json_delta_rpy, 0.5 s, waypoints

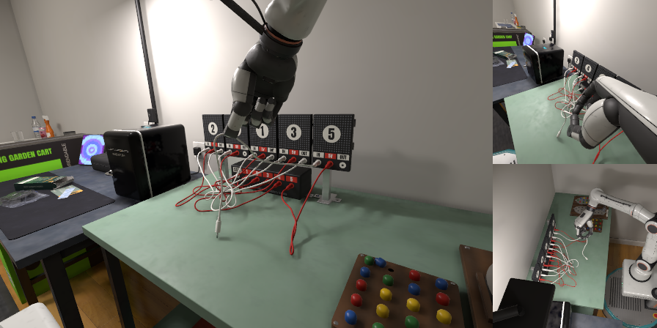R 495 -72 1016, -24 35 -91, 82 57 1, 0, tips 25 57 155, 26 76 157, 9 64 89, -14 61 79, -31 60 72. Base. Camera 131 -386 1097, 77 58 -28, 59 -81 -6

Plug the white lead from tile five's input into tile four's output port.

{"arm": {"position": {"x": -14.3, "y": -25.7, "z": -76.1}, "rotation": {"roll": -0.5, "pitch": -0.1, "yaw": -3.7}, "thumb": {"thumb_x": 0.1, "thumb_y": 7.8, "thumb_z": -4.1}, "index": {"index_x": 1.1, "index_y": -7.2, "index_z": -4.1}, "middle": {"middle_x": 0.0, "middle_y": 0.1, "middle_z": 0.0}, "ring": {"ring_x": -0.2, "ring_y": 0.4, "ring_z": -0.4}, "little": {"little_x": 1.0, "little_y": -0.7, "little_z": 0.3}}}
